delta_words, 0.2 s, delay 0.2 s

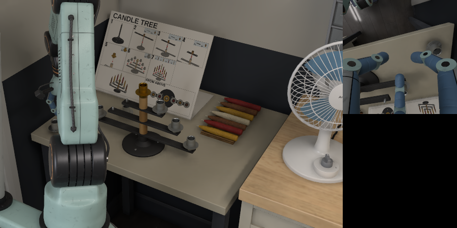R -297 912 1372, 0 100 4, -29 -4 96, 43, tips 0 -30 146, 26 15 147, -26 15 147. Base. Camera 1039, 1 55 83, 100 -2 0

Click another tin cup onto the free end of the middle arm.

R left 14 down 7 away 18 tipnear 1 close 1t500501499i500500500m500500499 B500500500
